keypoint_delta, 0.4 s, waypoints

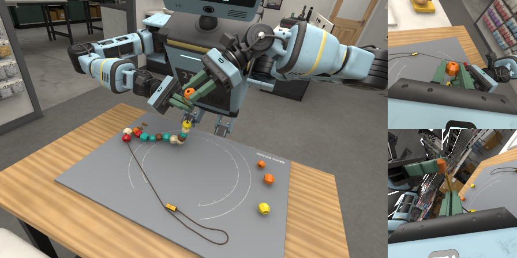R 17 294 548, 75 -1 -66, -50 64 -58, 4. L 18 230 505, -73 64 -26, -48 -20 85, 29. Base. Camera 475, 6 56 83, 99 -11 0

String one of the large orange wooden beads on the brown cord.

R500500500498503497502497502 L473507506507495474480486523 B500500500
